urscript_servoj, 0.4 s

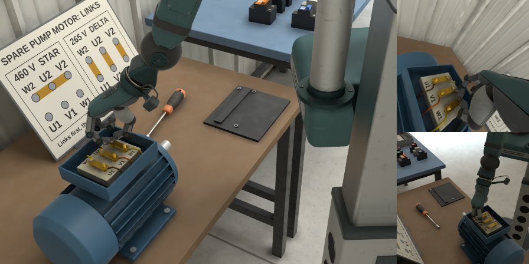R joints -89 44 111 -15 4, 57 568 207, -4 4 -100, 8 100 4, 0, tips 12 37 106, 25 54 109, 7 44 70. Torso joints 774. Base. Camera -720 336 868, 77 5 -64, 1 -100 -6
servoj([-1.5456, 0.7673, 1.9407, -0.2536, 0.0699])
rq_move(255)
set_thumb([0.012, 0.037, 0.106])
set_index([0.025, 0.054, 0.109])
set_middle([0.007, 0.044, 0.070])
set_torso([0.774])
set_base([0.000, 0.000, 0.0000])

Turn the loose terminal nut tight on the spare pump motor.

servoj([-1.5461, 0.7697, 1.9392, -0.2535, 0.0702])
set_thumb([0.019, 0.044, 0.103])
set_index([0.021, 0.048, 0.105])
set_middle([0.007, 0.044, 0.069])
